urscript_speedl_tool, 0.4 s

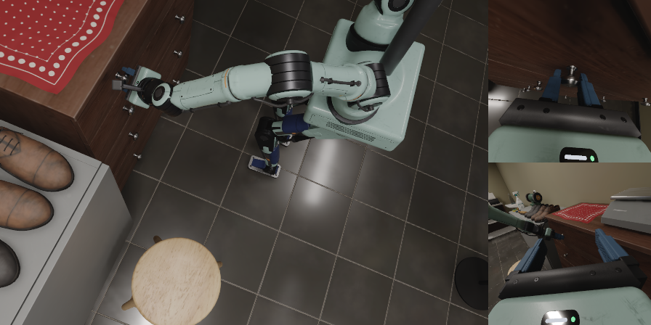R 161 742 822, -88 7 -46, -47 -4 88, 94. L -142 966 558, -56 61 56, 31 -47 83, 34. Camera 1789, 18 93 32, 98 -19 0

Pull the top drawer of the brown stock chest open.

speedl(in_tool([0.000, 0.000, 0.000, 0.00, 0.00, 0.00]), a=5) # right
rq_move(0) # right
speedl(in_tool([-0.029, 0.000, -0.033, 0.00, 0.00, 0.00]), a=5) # left
rq_move(190) # left
